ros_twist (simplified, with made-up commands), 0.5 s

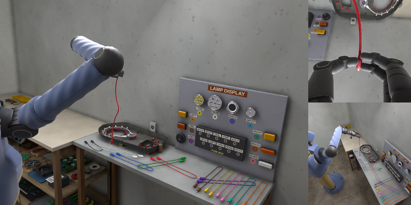R 446 -715 510, 57 -63 -53, 74 67 0, 4, tips 0 -15 159, 15 11 161, -15 13 161. Base. Camera -1272 -596 832, 94 -19 -28, -19 -98 4

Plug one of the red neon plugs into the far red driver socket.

twist: {linear: {x: -0.014, y: -0.017, z: -0.019}, angular: {x: 0.01, y: 0.02, z: 0.00}}
gripper: {position: 0.000}
thumb: {thumb_x: 0.000, thumb_y: 0.000, thumb_z: 0.000}
index: {index_x: 0.000, index_y: 0.000, index_z: 0.000}
middle: {middle_x: 0.000, middle_y: 0.000, middle_z: 0.000}
cmd_vel: {linear: {x: 0.000, y: 0.000}, angular: {z: 0.000}}
